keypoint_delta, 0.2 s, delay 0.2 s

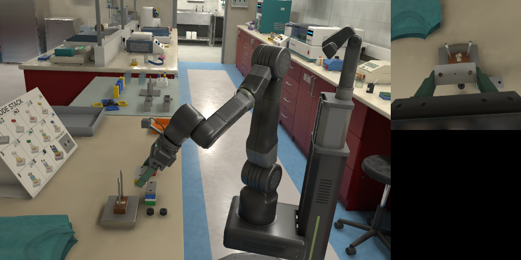R -136 520 925, -57 82 -3, -5 0 100, 70. Base. Camera 664, 2 37 93, 100 -4 0

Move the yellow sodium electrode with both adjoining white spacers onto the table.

R537568449501501507501501495 B500500500
